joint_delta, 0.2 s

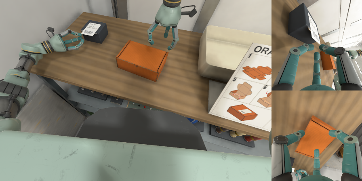R joints 113 14 -116 78 -91 91 49, 559 -68 1005, 0 0 -100, -94 34 0, 75, tips 0 -46 146, 40 23 147, -39 23 147. L joints 42 45 -26 49 -66 74 -107, 657 378 915, 65 -75 -11, 14 -3 99, 18, tips 0 17 146, 14 -9 147, -15 -9 146. Torso joints 340. Base. Head 5 60. Camera 93 8 1358, 50 5 -87, 9 -100 0

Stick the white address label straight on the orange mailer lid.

R500500500499500500499491t500506500i494497500m506497500 L507492496489497501496499t500500500i501501500m500500500 B500500500
